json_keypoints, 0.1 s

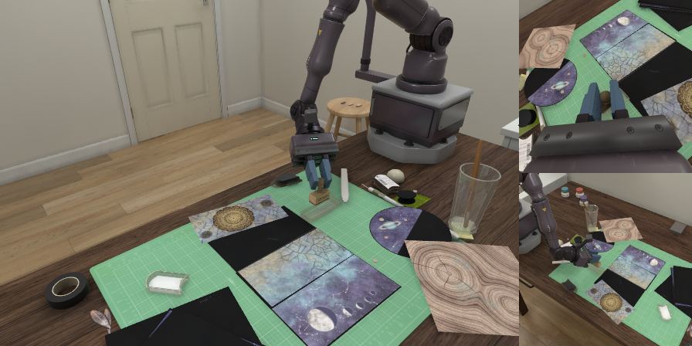R 453 65 89, 44 75 -50, 86 -51 0, 17. Camera 954 505 496, -53 -68 -51, -78 62 -2
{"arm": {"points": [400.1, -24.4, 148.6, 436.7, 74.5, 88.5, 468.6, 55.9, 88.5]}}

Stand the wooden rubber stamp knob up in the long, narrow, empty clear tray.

{"arm": {"points": [391.6, -25.3, 140.6, 432.2, 70.9, 80.5, 449.8, 61.4, 80.5]}}
